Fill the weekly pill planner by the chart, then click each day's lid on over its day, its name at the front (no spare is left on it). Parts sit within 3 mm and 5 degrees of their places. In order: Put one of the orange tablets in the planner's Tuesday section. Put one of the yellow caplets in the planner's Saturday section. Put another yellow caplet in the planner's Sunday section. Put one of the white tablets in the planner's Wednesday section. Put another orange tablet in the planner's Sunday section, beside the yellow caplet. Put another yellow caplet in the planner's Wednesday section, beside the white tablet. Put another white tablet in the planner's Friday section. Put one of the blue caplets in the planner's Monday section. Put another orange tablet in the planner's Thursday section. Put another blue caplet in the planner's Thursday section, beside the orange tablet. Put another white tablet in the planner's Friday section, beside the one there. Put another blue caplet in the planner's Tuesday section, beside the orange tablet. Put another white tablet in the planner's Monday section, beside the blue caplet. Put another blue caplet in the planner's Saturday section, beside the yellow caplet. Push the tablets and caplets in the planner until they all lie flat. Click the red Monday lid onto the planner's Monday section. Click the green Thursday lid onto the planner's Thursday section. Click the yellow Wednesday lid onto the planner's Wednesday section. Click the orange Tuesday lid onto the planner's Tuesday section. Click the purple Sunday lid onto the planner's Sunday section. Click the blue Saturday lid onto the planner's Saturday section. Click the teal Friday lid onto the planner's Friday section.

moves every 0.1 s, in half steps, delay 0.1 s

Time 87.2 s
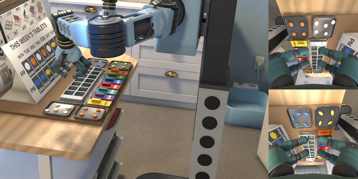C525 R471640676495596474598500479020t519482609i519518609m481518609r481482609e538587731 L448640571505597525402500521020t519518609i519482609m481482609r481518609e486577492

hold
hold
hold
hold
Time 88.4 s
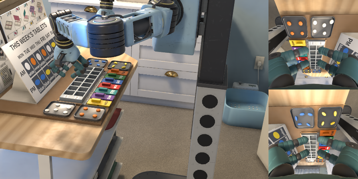C525 R470640675495597475598500479020t519482609i519518609m481518609r481482609e537587732 L448640571505597525402500520020t519518609i519482609m481482609r481518609e485577493

R514540487500510500500t500501500i500499500m500499500r500501500 L513528502504476499500
R519560482500514500500t500503498i500495497m500495497r500505497 L515540503508462501500
R524584475498522500500t500501501i500501501m500501501r500499501 L519556505510444500500
R530600472498526500500t500500501r500499501 L523570504513430502500
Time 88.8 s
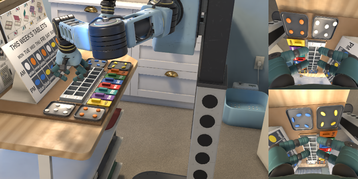C525 R472646673494597475597500474013t519485608i519514607m481514607r481486607e537588732 L449644572502596528400500507020t519518609i519482609m481482609r481518609e487578492

R533600470498526502500 L525578504514422501500
R535588467498522502500i500501501m500501501 L529580503515418503500
R531564470498516502500 L531572503513426504500
R526540475 L533562504511438506500
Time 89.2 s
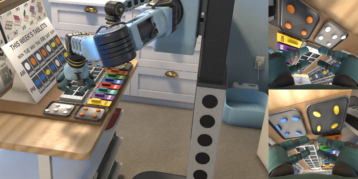C525 R476661669490596475592500461016t519484609i519516609m481516609r481484609e539592732 L452657572488594532406500466020t519518609i519482609m481482609r481518609e491582489

R518520485 L531546504509458504500
R511510492500502500500 L529532505507474503500
L521518504
hold
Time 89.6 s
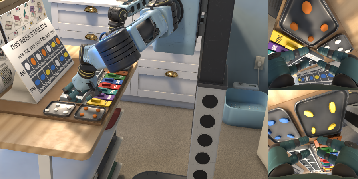C525 R479665666489596475591500459016t519484609i519516609m481516609r481484609e539594731 L457664573479592533417500445020t519518609i519482609m481482609r481518609e493585488

L506502501
hold
hold
R504510499500502500500 L504508499
R506520499500504500500 L504518499
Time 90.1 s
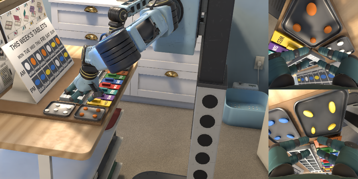C525 R479665666489596475591500459016t519484609i519516609m481516609r481484609e539595731 L458665573478592533417500444020t519518609i519482609m481482609r481518609e493585488

R506528497 L504526499
R504528499 L504528499
R502524500500502502500 L504524499
R502518500 L502518500
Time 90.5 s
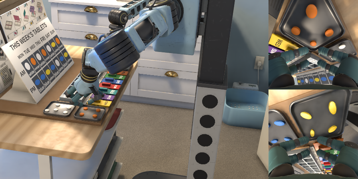C525 R479669666488596475590500457016t519484609i519516609m481516609r481484609e539596731 L458668573478592533417500444020t519518609i519482609m481482609r481518609e492586489

hold
hold
R502502500
hold
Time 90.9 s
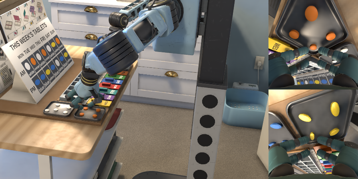C525 R479671666488596475590501457016t519484609i519516609m481516609r481484609e539597730 L458670573478592533417500444020t519518609i519482609m481482609r481518609e491587489

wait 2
Rt500505500i500495500m500495500r500505500 Lt500495500i500505500m500505500r500495500
R504498499
Rt500505500i500495500m500495500 L500500498t500495500r500495500
Rt500505500i500495500m500495500r500505500 Lt500495500i500505500m500505500r500495500
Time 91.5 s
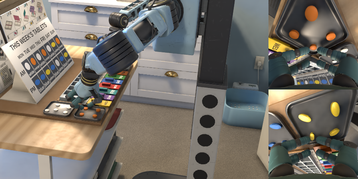C525 R479671666488596475590501457009t519487609i519513609m481513609r481487609e539597730 L458670573478592533417500444013t519515609i519485609m481485609r481515609e491587489

Rt500505500i500495500m500495500r500505500 Lt500495500i500505500m500505500r500495500
Rt500505500i500495500m500495500r500505500 L502498500t500495500i500505500m500505500r500495500
Rt500500499i500501500m500495500r500505500 Lt500500499i500499500m500505500r500495500
Rt500501498i500498498m500499499r500500499 Lt500500499i500500499m500505500r500495500
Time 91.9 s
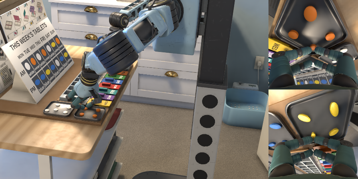C525 R480671666487596475590501457001t519492610i519509610m481508609r481492609e539597731 L458670573478592533417500444005t519510610i519489610m481491609r481509609e492586489

Lt500498499i500502499m500500499r500500499
Rt500502499i500497498m500499498r500501498 Li500503498m500500499r500500499
Rr500501499 Lt500498499i500503499
hold
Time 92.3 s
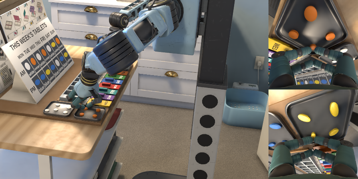C525 R480671666488596475590501457001t519492609i519509609m481507609r481493608e539597731 L458670573478592533417500444005t519510609i519488610m481493609r481507609e492586489

R500494500 L502492500
R500484500 L502484502498500500500
R494468499500498500500 L497468505
R486456499 L488458510
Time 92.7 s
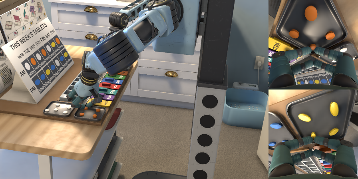C525 R480670666488596475590501457001t519492609i519509609m481507609r481493608e539596731 L458669573478592533417500444005t519510609i519488610m481493608r481507608e492586489

R455456496500492500500 L458458526495500497500e459488522
R421462490500488500500 L426466542493500495500e423486548
R381476485500482498500e401524467 L389480561488500492500e391492581
R352486478500480498500e379528451 L366490577486500490500e377496606
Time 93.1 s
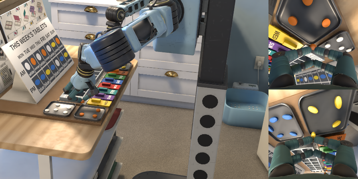C525 R474664665488596475591501459001t519492609i519509609m481507609r481493608e535596730 L453664576479593530417500444005t519510609i519488610m481493608r481507608e487585492

R347494463500478500500 L369496597484500491500e379500626
R361496442500478502500 L390496611486500492500e392504635
R401496412500478502500 L439496625487500494500e410506640
R446496392500480502500 L490496626489500494500e432506628
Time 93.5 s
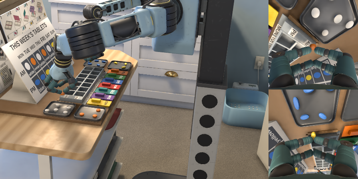C525 R451663661493596474595499470001t519492609i519509609m481507609r481493608e516601721 L433663589485596523417500445005t519510609i519488610m481493608r481507608e468585509

R497498393500482502500 L539500603489500494500
R536502408501484504500 L568504573491500496500
R549506432 L571510542493500497500
R545510455498494502500 L559512522
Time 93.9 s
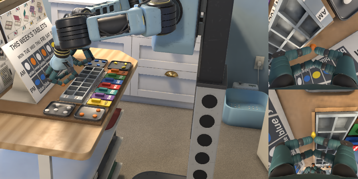C525 R446663645496596473598499480001t519492609i519509609m481507609r481493608e505604712 L434663606489598517417500445005t519510609i519488610m481493608r481507608e460585526

R530510474 L536512510
hold
hold
hold
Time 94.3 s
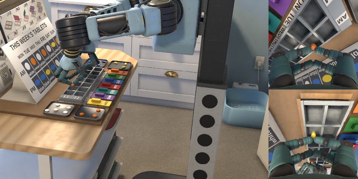C525 R452664639495596473599500483001t519492609i519509609m481507609r481493608e505605711 L441665609489598515417499445005t519510609i519488610m481493608r481507608e459586529

L504498499
hold
R502500500500498500500 L502500500
R502506500500494500500 L500506500
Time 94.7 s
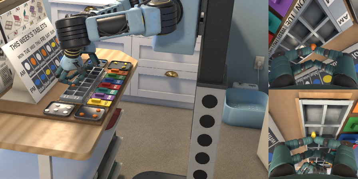C525 R452664639496596473599500483001t519492609i519509609m481507609r481493608e505605711 L441665609489598515417500445005t519510609i519488610m481493608r481507608e459587529

R502512498502490500500 L500514498500500498500
R502516498 L502518498
R502516498 L502518498t500499500i500504497
R502514500500498502500 L502514500
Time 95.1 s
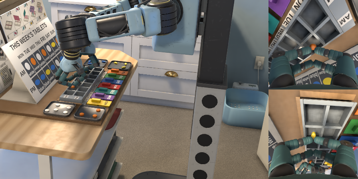C525 R452666639497596473599499487001t519492609i519509609m481507609r481493608e505606710 L441667609490598515417500445005t519510609i519488610m481493608r481507608e459587529

L502508500
L502504500
hold
hold
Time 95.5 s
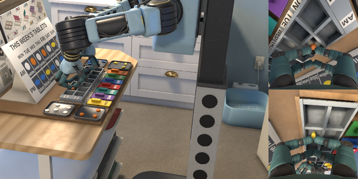C525 R452668639496596473599500488001t519492609i519509609m481507609r481493608e505606710 L441669609490598515417500445005t519510610i519489609m481493608r481507608e459588529

R502500500
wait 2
Rt500501500i500498499 Lt500499499i500501499
R502500498t500499500i500499500m500499500r500499500 L500498502t500500499i500500501
Rt500498500i500502500m500502500r500498500 Lt500502500i500498500m500498500r500502500
R502498498t500495500i500505500m500505500r500495500 Lt500505500i500495500m500495500r500505500
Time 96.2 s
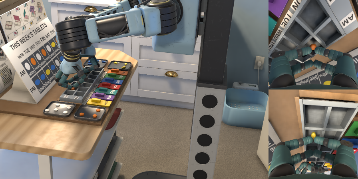C525 R452668639496596473599500488001t519492609i519509609m481507609r481493608e505606710 L441669609490598515417500445005t519510610i519489609m481493608r481507608e459588529

R502492500t500495500m500507500r500495500 L502492500i500497499m500494500r500506500
R503484504t500496500r500495500 L503484495500498502500t500502500
R512474510500498500500 L501472484502498502500
R526468522500496500500r500498501 L496466468505496503500t500500499
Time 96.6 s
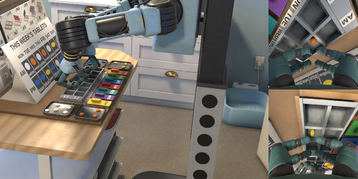C525 R452667639496596473599500488011t519487609i519513609m481512609r481487608e505606710 L441668609490598515417500444013t519515610i519486609m481488608r481513609e459588529

R554472541500492500500 L486470433509494506500
R581482565500488500500 L478478400514490510500
R609490586500484498500 L469486363517486513500e575484366
R628496603500482498500 L465490344519484515500e598484358
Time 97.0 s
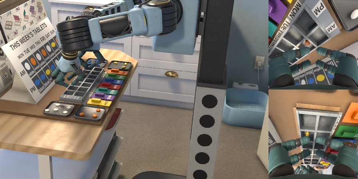C525 R458663644497596473600501491012t519486609i519514609m481514609r481486609e511604716 L439663601487597519419500442013t519515609i519486609m481486608r481514609e463586519

R642498610500480498500 L466496346519484517500e607484371
R644500612500480498500 L471504361517486515500
R632504602500482498500 L479512396
R614510589502484498500 L485516430505494505500
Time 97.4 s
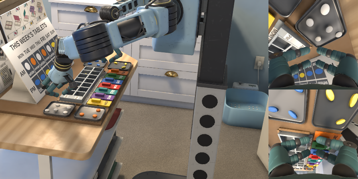C525 R478663661499596472600501500012t519486609i519514609m481514609r481486609e532596729 L433662578477593527424500436013t519515609i519486609m481486608r481514609e478584499

R586516568 L491514461
R557518547 L495508483500498502500
R533514526500496498500
R516508511500498498500 L502500498
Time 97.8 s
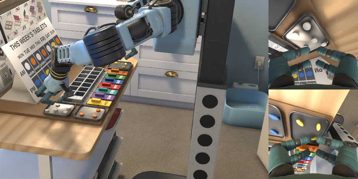C525 R493665673501596473600501507012t519486609i519514609m481514609r481486609e549587733 L431665569474592529425500434013t519515609i519486609m481486608r481514609e484584494

hold
hold
hold
R500510500t500498500i500502500m500502501r500498500 L502508500502502500500t500503500i500496500m500495500r500504500
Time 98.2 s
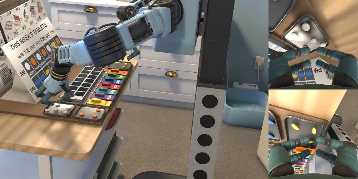C525 R495666674502596473600500508012t519486609i519514609m481514609r481486609e551586733 L431665568474592529425500433013t519515609i519486609m481486608r481514609e484584494

R498518498500502500500 L500516500
R498526498m500502500 L500524500
R498526500 L502526500
R500524500 L502524500
